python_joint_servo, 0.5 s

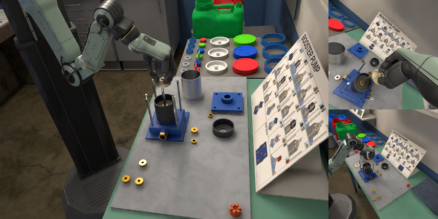R joints -29 9 132 13 -106 -14, 448 273 1063, 0 0 -100, 64 77 0, 13, tips 19 40 149, 31 72 150, 9 72 150, -13 50 74. Torso joints 730. Base. Camera 1186 -53 1548, -73 31 -61, 48 87 -13
arm.servo_j([-0.499, 0.164, 2.305, 0.233, -1.851, -0.240])
arm.gripper.move(0.013)
arm.move_thumb(0.019, 0.040, 0.149)
arm.move_index(0.031, 0.072, 0.150)
arm.move_middle(0.009, 0.072, 0.150)
arm.move_ring(-0.013, 0.050, 0.074)
torso.move(0.730)
base.move(0.000, 0.000, 0.000)

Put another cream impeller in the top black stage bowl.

arm.servo_j([-0.593, 0.112, 2.378, 0.124, -1.848, -0.117])
arm.gripper.move(0.000)
arm.move_thumb(0.019, 0.044, 0.148)
arm.move_index(0.030, 0.069, 0.150)
arm.move_middle(0.009, 0.070, 0.150)
arm.move_ring(-0.013, 0.050, 0.073)
